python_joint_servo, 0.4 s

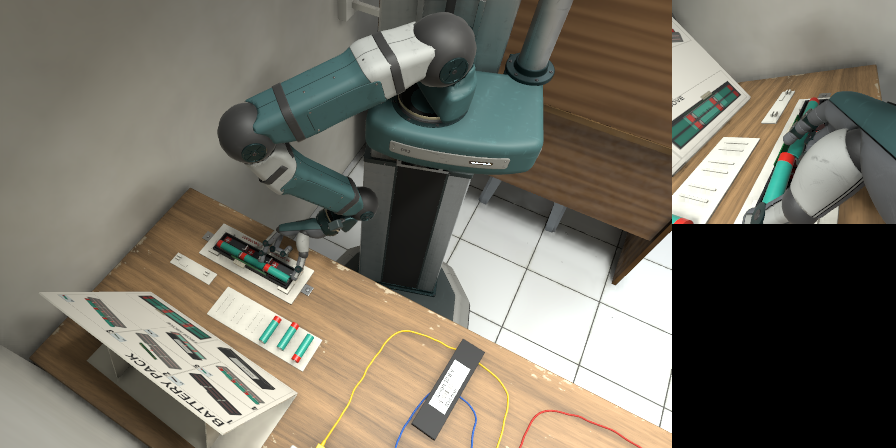R joints 59 97 124 -106 69, 263 -269 850, 80 -25 -55, -30 -95 0, 51, tips 15 2 125, 15 92 125, 7 44 74. Torso joints 838. Base. Camera 756 -7 1832, -54 -14 -83, -22 98 -2
arm.servo_j([1.035, 1.697, 2.171, -1.845, 1.196])
arm.gripper.move(0.051)
arm.move_thumb(0.015, 0.002, 0.125)
arm.move_index(0.015, 0.092, 0.125)
arm.move_middle(0.007, 0.044, 0.074)
torso.move(0.838)
base.move(0.000, 0.000, 0.000)

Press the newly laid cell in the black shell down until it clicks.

arm.servo_j([0.932, 1.589, 2.312, -1.677, 1.198])
arm.move_thumb(0.015, 0.002, 0.124)
arm.move_index(0.015, 0.091, 0.125)
arm.move_middle(0.007, 0.044, 0.073)
